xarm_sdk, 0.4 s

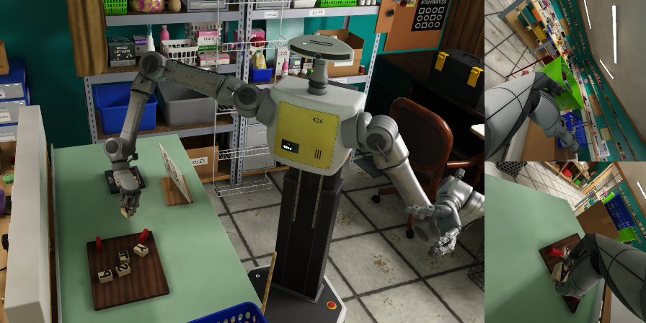R 436 -545 102, 25 -8 -97, 35 94 1, 23, tips 14 22 134, 16 75 135, 7 48 68, -11 46 61. L 484 437 468, 74 -67 12, -67 -70 24, 104, tips 9 10 133, 25 -112 135, 6 -113 135, -11 -113 131. Base. Camera 1507 389 1199, -77 -35 -53, -44 90 6
right.set_servo_cartesian([435.8, -545.3, 102.4, 179.5, 15.0, 159.6])
right.set_gripper_position(191)
right.move_thumb(13.9, 22.3, 133.9)
right.move_index(16.3, 75.3, 135.2)
right.move_middle(7.2, 48.1, 67.9)
right.move_ring(-10.8, 45.6, 60.9)
left.set_servo_cartesian([483.8, 437.4, 468.0, 63.9, -74.3, 73.1])
left.set_gripper_position(850)
left.move_thumb(8.8, 9.9, 133.1)
left.move_index(24.9, -112.5, 134.8)
left.move_middle(6.5, -112.5, 135.3)
left.move_ring(-11.4, -113.3, 131.3)
base.move(0.0, 0.0, 0.0)

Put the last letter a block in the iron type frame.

right.set_servo_cartesian([340.7, -616.7, 106.5, 181.4, 13.6, 179.9])
right.set_gripper_position(68)
right.move_thumb(14.9, 35.2, 131.0)
right.move_index(18.2, 62.6, 132.2)
right.move_middle(7.2, 49.2, 68.0)
right.move_ring(-10.8, 46.8, 60.4)
left.set_servo_cartesian([484.2, 437.0, 468.1, 63.9, -74.3, 73.2])
base.move(-0.1, 0.0, 0.0)
